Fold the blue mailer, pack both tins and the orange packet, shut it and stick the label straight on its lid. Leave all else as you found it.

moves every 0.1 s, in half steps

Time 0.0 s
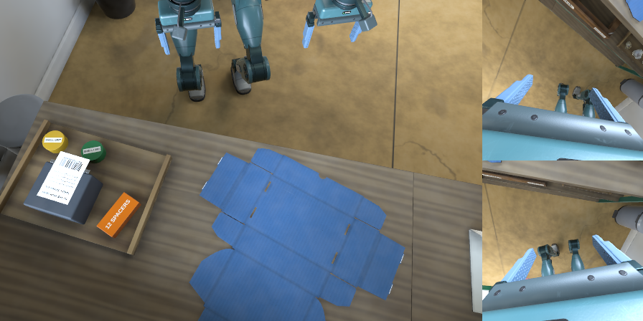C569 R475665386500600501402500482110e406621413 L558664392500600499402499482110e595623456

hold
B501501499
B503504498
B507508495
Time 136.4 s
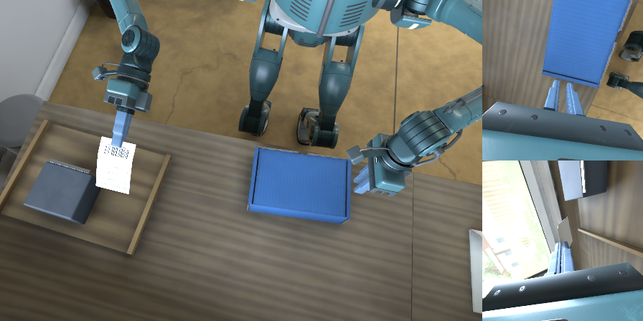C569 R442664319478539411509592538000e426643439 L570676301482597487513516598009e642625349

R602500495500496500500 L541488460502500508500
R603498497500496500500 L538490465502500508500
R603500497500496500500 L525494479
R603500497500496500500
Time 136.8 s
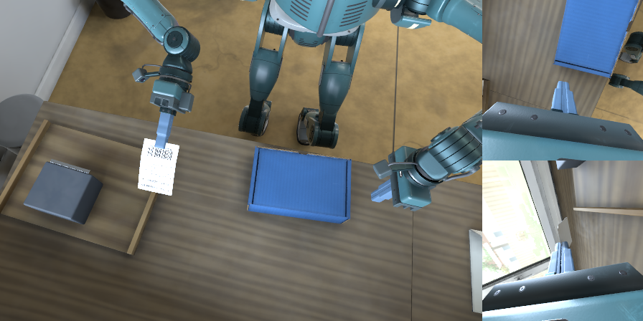C569 R464663319480539410508592538000e428639428 L577674295478597488512515598000e646627350

R605502496500496500500
R605502496500496500500e530470419
R603502497502496499500e538466417
R603502497500496500500e543472416
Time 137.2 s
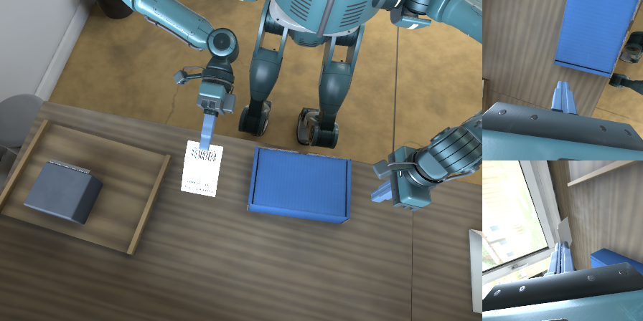C569 R485663318482539410507592538000e434632411 L577674295478597488512515598000e646627350

R603508497500496500500e549480414
R601512497500496500500e559486413
R601516497500496500500e566488416
R601520497500496500500
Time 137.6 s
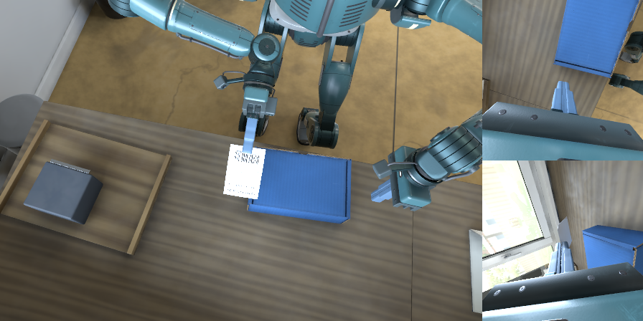C569 R510667318485539409506592538000e446629392 L577674295478597488512515598000e646627350

R601524497500496500500
R600526496500496500500
R600526496500496500500
R593522498e585508446
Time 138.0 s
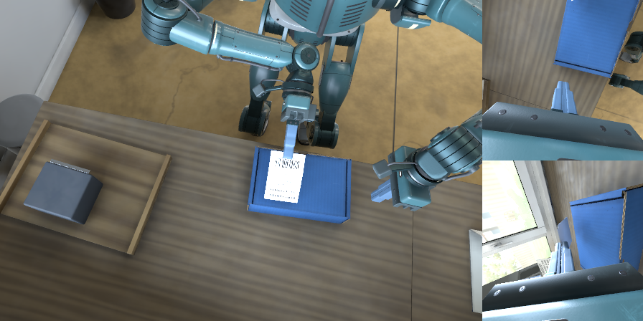C569 R532672317487539409505592539000e465631376 L577674295478597488512515598000e646627350

R556512499500498500500e552502471
R519504501e516502491 L500500500
hold
hold
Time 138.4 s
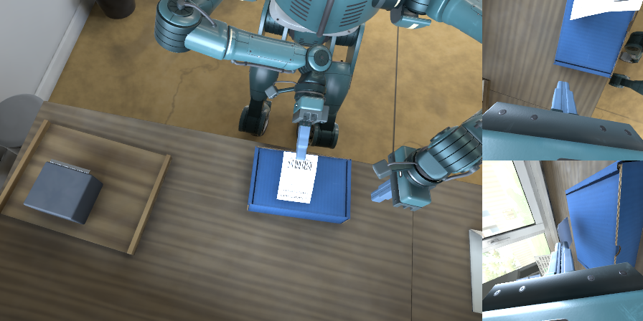C569 R537673317488539409505592539000e472631372 L577674295478597488512515598000e646627350

hold
hold
R498500501
hold
R498500501
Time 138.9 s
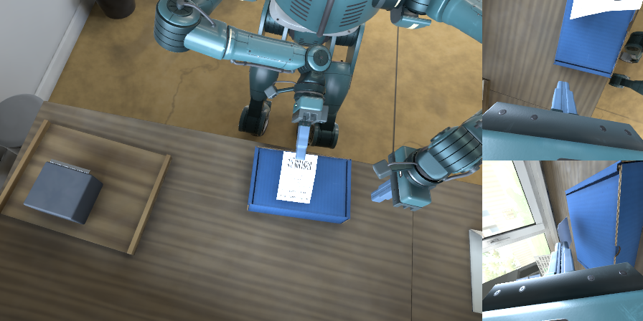C569 R537673317488539409504592539000e471631372 L577674295478597488512515598000e646627350

hold
hold
hold
R502512499 L463504500498500501500
R502524499 L423508500496500501500
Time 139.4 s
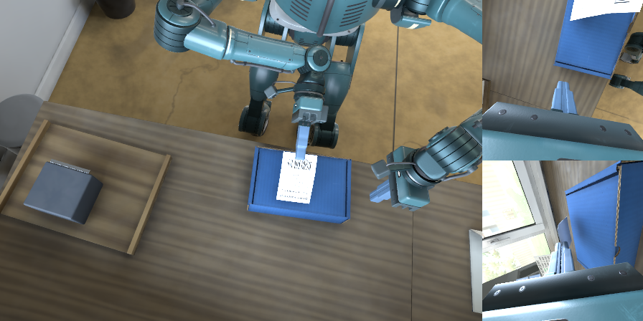C569 R537674317488539409504592539000e471632372 L574674295478597487512516598000e644627349

R501528502 L409512500496500501500e437496480
R504526505 L413512501494500502500e433492483
R505526509 L413510501e432494487
R501524510 L413510501496500501500
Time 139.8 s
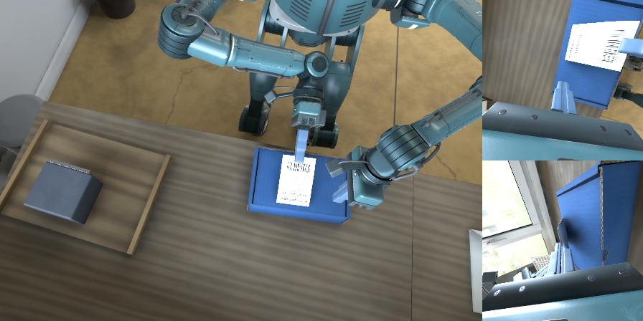C569 R537679318488539409504592539000e473635370 L557676295477596485512518598000e629626345

R501524510 L413512501494500502500
R501526510 L418516502
R501526510 L439534504496500501500
R502524506 L466552503
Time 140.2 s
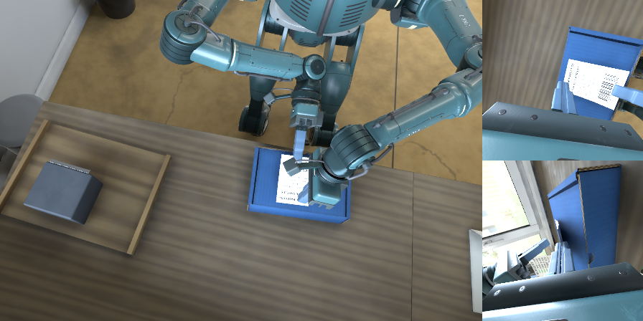C569 R538686320488539409505592539000e473639370 L537681295477596482512522597000e615628343

R501516504 L486546504
L496526501e498506499
R500500500 L500516500
L500516500
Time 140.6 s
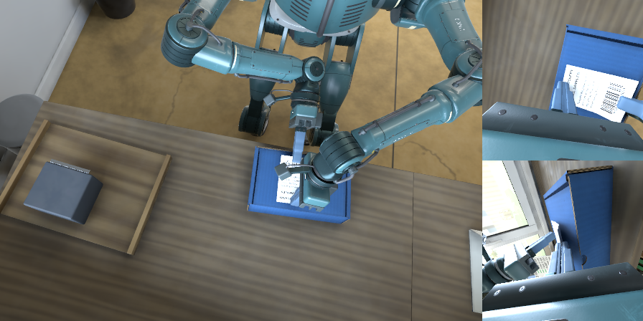C569 R538688321488539409504592539000e474640369 L535688295477595481512522597000e614631342

hold
hold
R500500500500500500510
R500498500500500500513
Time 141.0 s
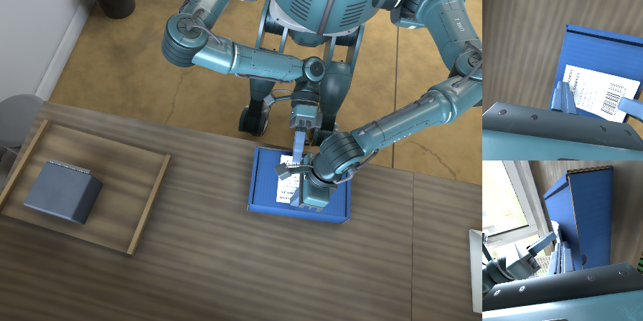C569 R538688321488539409504592539002e474640369 L535689295476595481512523597000e614631342

R500496500
R501496502500500500505e500490500
R501494520e508476500
R502494539498498499507e513468501
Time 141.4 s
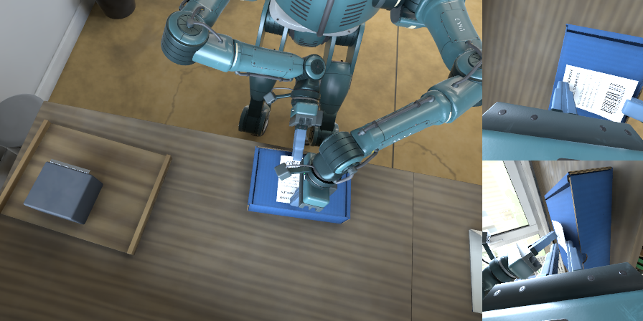C569 R538686323488539409504592539016e475637369 L535689295476595481512523597000e614631342

R493500541489490497500e500472506
R487506535480480495508e513436511
R486518525482478496500e576380513 L500510500
R489528511487484497500e649364513
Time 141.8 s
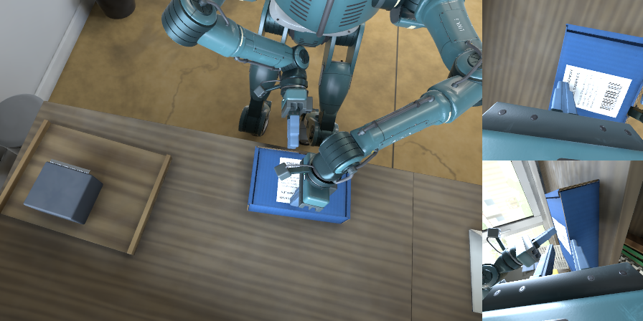C569 R536687330499529404504596529032e482621371 L535689295476595481512523597000e614631342

R483522498491492498500e661402521 L502510506502500499500
R485510492e592456517 L504510522506500498500
R493504489e522490506 L506510538508500498500
L506514544510502497500
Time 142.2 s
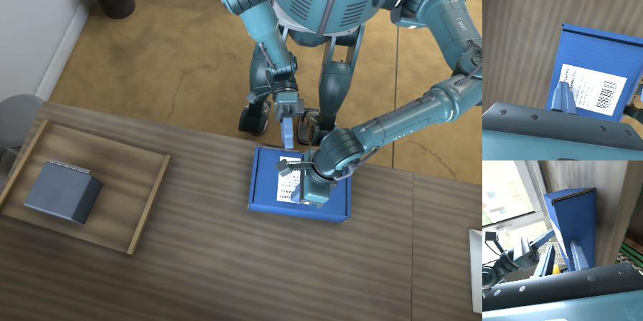C569 R534691330505524403503597524031e503608374 L536689299477596482512521597000e615631342

L506512544510502497500
L506512546510500497500
L507512548510500499500
R501502496 L506512546510500499500
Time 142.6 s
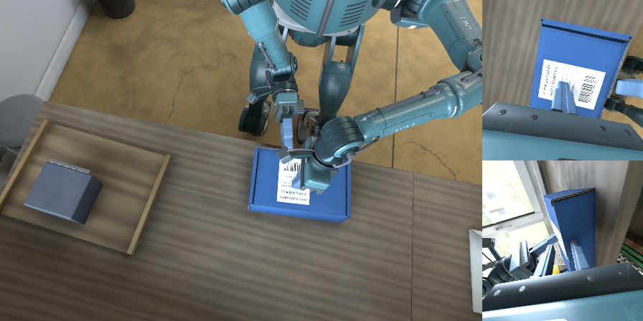C569 R534691330505524403503597525031e503608374 L537689307477596487512516598000e619630343

L506512546512500497500e509496502
L504512546512502497500e507494502
L506510546510502497500
L506510546510500497500
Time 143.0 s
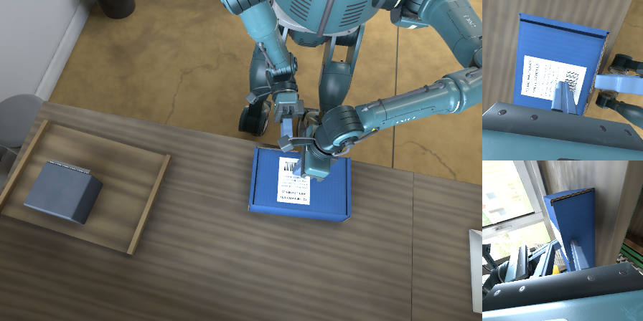C569 R533691330504525403503597525031e503608374 L538690316478597492513511599000e621628343

L505510540510500497500
hold
hold
hold
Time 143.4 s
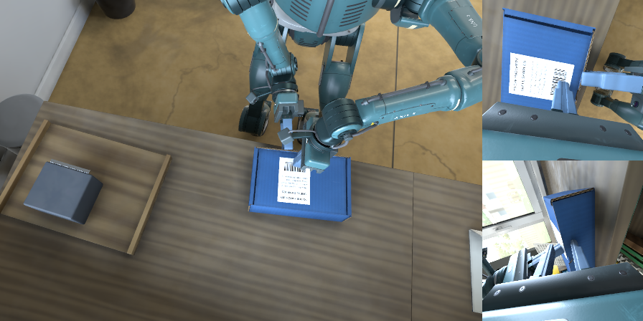C569 R533691330504525403503597525032e503608374 L538690320479598495513508599000e622628343

L502508506
R499492504 L504494505
R499472521 L509460504
R501446533e490454534 L526434495501500502511
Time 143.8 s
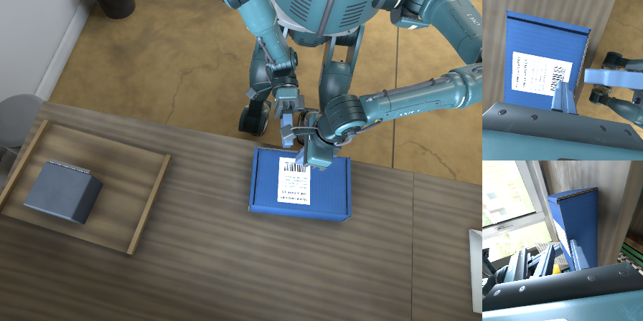C569 R533688332504525403503597525032e502606376 L539687321479598496513507599000e623627344

R505424526e483434552 L556442491
R508428512e479438553 L578464489502500499520
R503462503e488468530 L588472489
R500492500 L592476487500500500512
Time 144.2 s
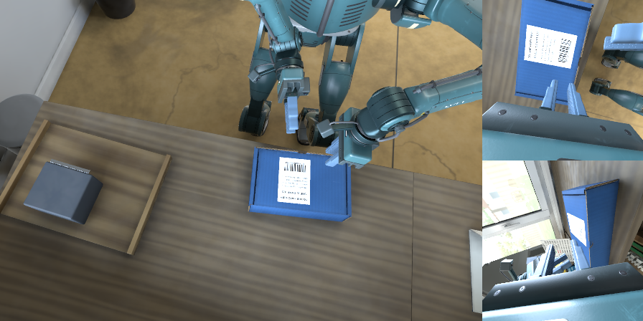C569 R534675335504525403503597525032e499594385 L557676318478598496513507599025e637624347

L594476487e574496530
L592476487499500498511e569498531
L592474487e565502532
R500500500 L578480489502500499500e553504529
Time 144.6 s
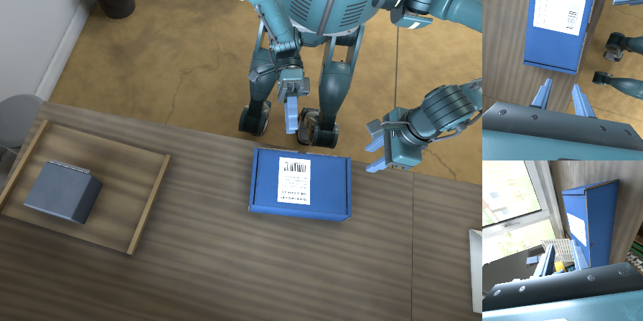C569 R534675335505524403503597525032e499594385 L576671316478598496513507599040e653624354

L540490495
hold
hold
hold
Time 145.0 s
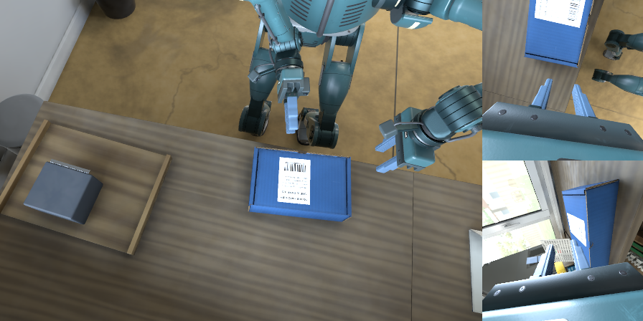C569 R534675335504524403503597525032e499594385 L581670315478598496513506599040e656624356

R455488496508500500510
R412478489519500501519e367472567
R402474489521500501500e334488584
R409476494521500501515e343510594 L500500500
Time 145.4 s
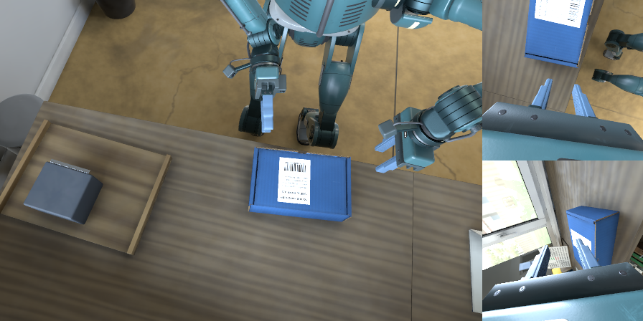C569 R517671333504536407502593536055e476591397 L581670315479598496513506599040e656624356

R410476496521500501500e344538605
R405476493521500501500e353562608
R430482494515500500500e404554580
R470492498506500500500e462526535
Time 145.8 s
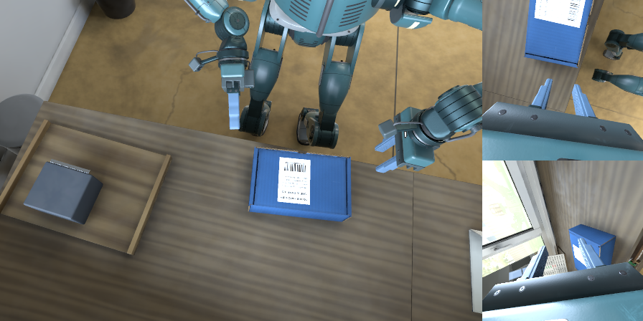C569 R500666332504548412502588548060e447601418 L581670315479598496513506599040e656624356

R496498499502500501500e491506506
Re500498500 L500500500
hold
hold
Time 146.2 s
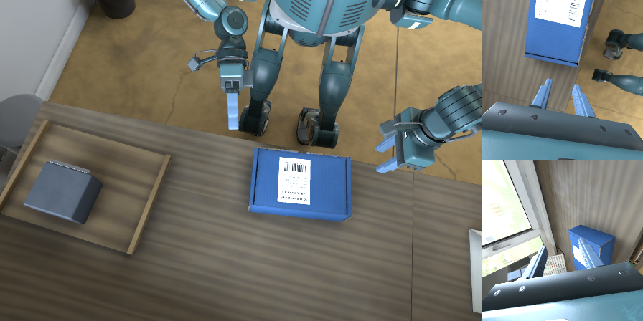C569 R500666332504548413502587549060e446602419 L581670315479598496513506599040e656624356

hold
hold
hold
hold
